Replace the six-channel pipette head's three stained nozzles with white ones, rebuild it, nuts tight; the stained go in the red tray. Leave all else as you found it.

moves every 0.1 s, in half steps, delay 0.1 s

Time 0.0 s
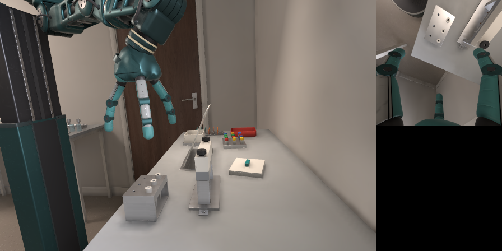C509 R473513365500600500597500477148t500416653i573542653m427542653e444435405

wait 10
R501500502t500506500i495497500m505497500
Rt500512500i490494500m510494500
Rt500511500i490494500m510494500
Rt500509500i491495500m509495500
Rt500506500i491495500m509495500
Rt500505500i491495500m509495500
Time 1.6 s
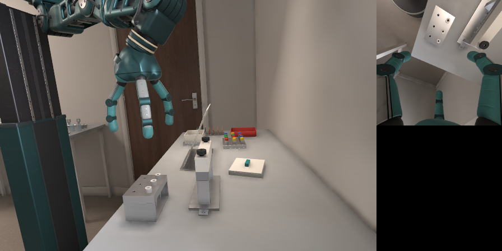C509 R473513366500600500597500477123t500430653i560535653m440535653e444435405

Rt500505500i491495500m509495500
R500498500t500507500i491495500m509495500
R500488500t500508500i491495500m509495500e500490500
R500472500t500508500i490494500m510494500e500474500
R500458500t500508500i490494500m510494500e500458500
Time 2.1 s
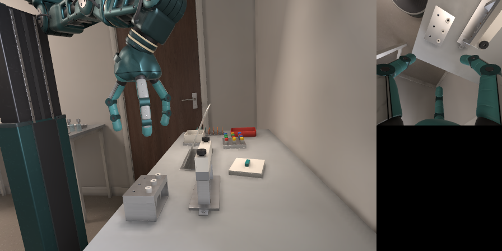C509 R473511366500600500597500477095t500440653i547527653m453527653e444432405

R501454502t500508500i490494500m510494500e500452500
R501458502t500508500i489494500m511494500e500456500
R500472500t500509500i489494500m511494500e499474503
R500488500t500512500i489494500m511494500e498492501
Rt500512500i495497500m505497500
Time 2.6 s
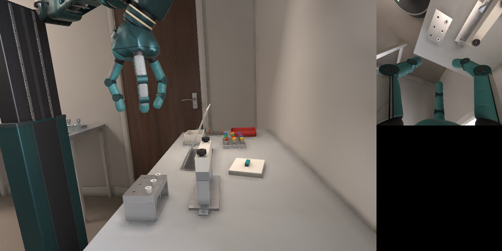C509 R473501366500600500597500477062t500453653i531518653m469518653e444424405

R500500500t500513499i495497499m505497499
Rt500510499
Rt500514496i480489492m520489492
Rt500501500i499500500m501500500
Rt500500501i501500501m499500501
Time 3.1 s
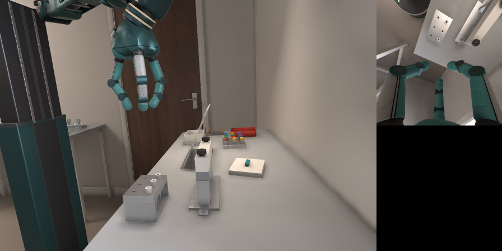C509 R473501366500600500597500477028t500473651i517510649m483510649e444423405

R501502496497502499500t500499502i508505503m492505503
R500504489495506498500t500501501
R499506481490512497500
R500508472486518497500
R500510464483522494500
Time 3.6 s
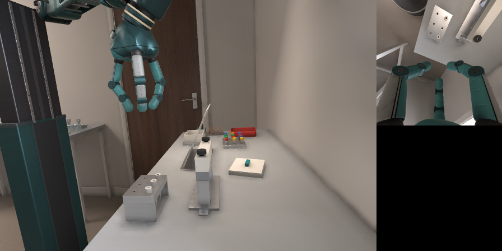C509 R473502362501600495596497471039t500471653i524514652m476514652e443425404

R497512456480528492500
R494512449476534492500
R489514442473538491500
R487510436470544488500
R480510435469550486500
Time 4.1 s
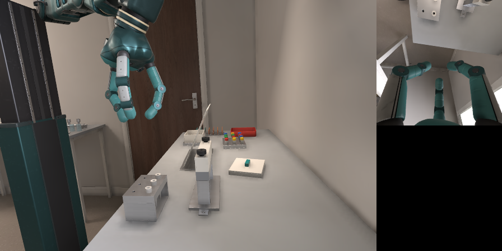C509 R471505349504596473582481446039t500471653i524514652m476514652e439432401

R473508433469554486500
R465506432467560485500
R457504435467564485500
R450504439468568482500
R444502446469572479500
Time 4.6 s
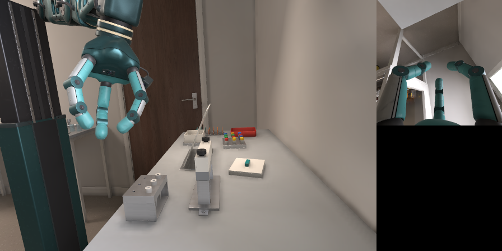C509 R462506330493584446540452422039t500471653i524514652m476514652e432442399

R436504453471576479500
R433506463473580478500
R430506472474582475500
R428510484477582472500
R430512494481582471500
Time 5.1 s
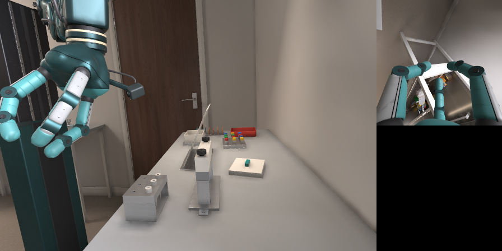C509 R444508319467573440470432433039t500471653i524514652m476514652e422454398

R433514503483582470500
R440516511486580469500
R449520517490578466500
R457520522491576465500
R465518526494574466500
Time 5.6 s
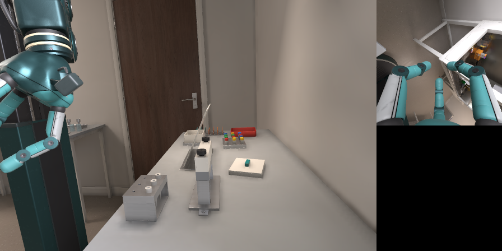C509 R427512322452580463418444485039t500471653i524514652m476514652e411465400

R472516527496570465500
R482516526498566465500
R487514524500562464500
R493510522500556464500
R497506520500550466500
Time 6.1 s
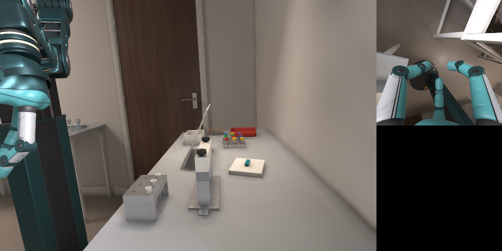C509 R422517329466593488413473541039t500471653i524514652m476514652e403473405

R501504519502544470500
R504502516502538471500
R507498512503534473500
R506498511503528478500
R505496507502522482500
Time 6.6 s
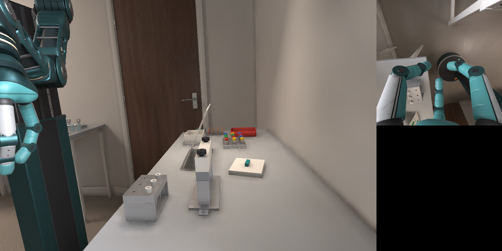C509 R424517334490600498430494571039t500471653i524514652m476514652e398478408

R502498506502518487500
R503498503501512491500
R503498503500506494500
R501500502501502497500
R500500500
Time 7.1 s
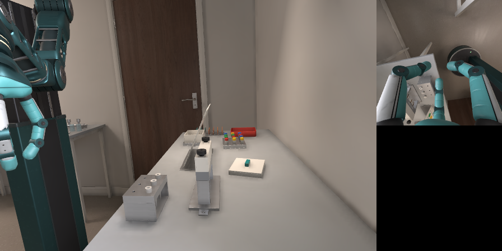C509 R424517335500600500438500579039t500471653i524514652m476514652e397479410

hold
hold
hold
B500500506
B500500517
B500500531
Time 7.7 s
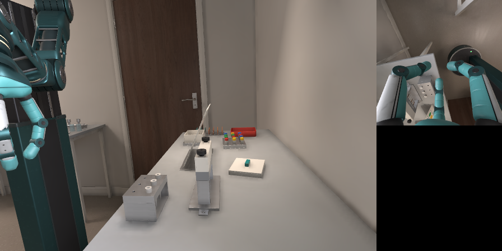C509 R427517336500600500437500577039t500471653i524514652m476514652e398479410

R503500503 B500500542
B500500552
B500500561
B500500568
R500500502 B500500573
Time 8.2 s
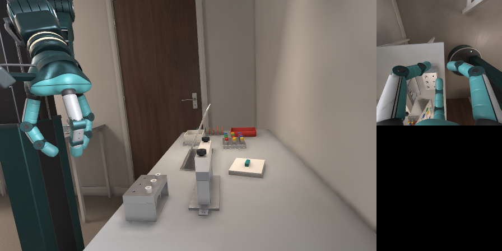C509 R449517350500600500424500565039t500471653i524514652m476514652e409479418

B500500577
B500500578
B500500577
B500500574
B500500570
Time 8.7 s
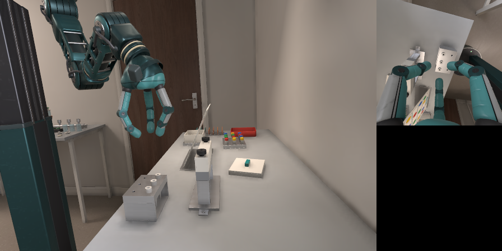C509 R479517379500600500409500541039t500471653i524514652m476514652e421479434

B500500563
B500500555
B500500545
R501500498 B500500533
B500500521
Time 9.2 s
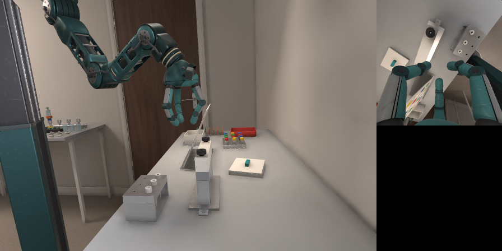C509 R495517405500600500402500521039t500471653i524514652m476514652e426479445

R499498497 B500500509
R497500497 B505500502
R499500497 B514500500
B526500501
B537500502
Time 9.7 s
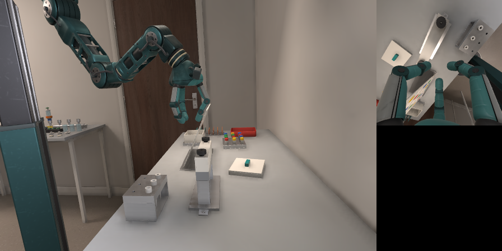C509 R499516410500600500402500518039t500471653i524514652m476514652e432479449

B547500503
B554500504
B560500505
B564500505
B566500505
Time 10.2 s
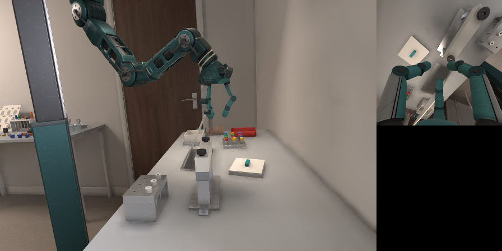C509 R525517425500600500402500517039t500471653i524514652m476514652e458479464

B566501505
B565501505
B562500503
B556500502
B548500503
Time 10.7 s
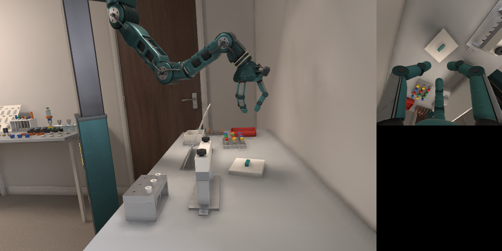C509 R557517445500600500401500516039t500471653i524514652m476514652e488479482

B539500504
B530500502
B519500502
B508500500
B501500494
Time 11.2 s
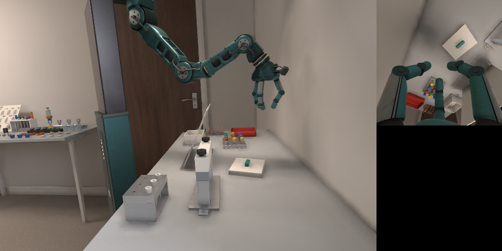C509 R572517454499600500401499515039t500471653i524514652m476514652e500479489

B500500483
B502500471
R499500497 B503500459
B504500449
B504500441
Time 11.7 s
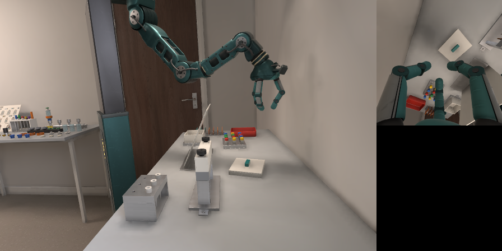C509 R566517441500600500403500524039t500471653i524514652m476514652e498479482

B505500434
R497500497 B505500428
B506500423
R500500498500502500500 B506500421
B506500421
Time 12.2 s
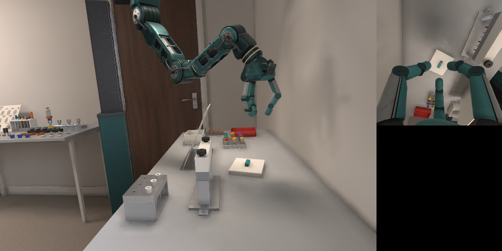C509 R546517410500600500413500549039t500471653i524514652m476514652e492479467

B506500422
B506500425
B505500430
B504500437
B504500446
